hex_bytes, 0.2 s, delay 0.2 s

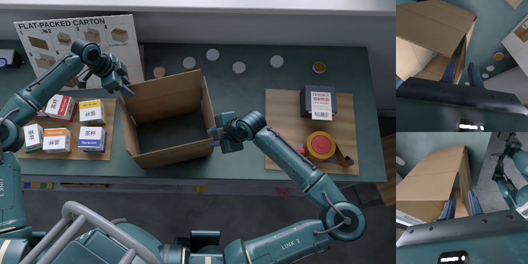R 47 979 294, -42 90 12, 21 22 -95, 30. L -224 985 461, 39 91 -10, -22 21 95, 30. Base. Camera 1265, 0 95 30, 100 0 0

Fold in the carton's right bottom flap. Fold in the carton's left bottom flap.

7C77DE773800800800BAE7CB7E0776800800800BAB800800800
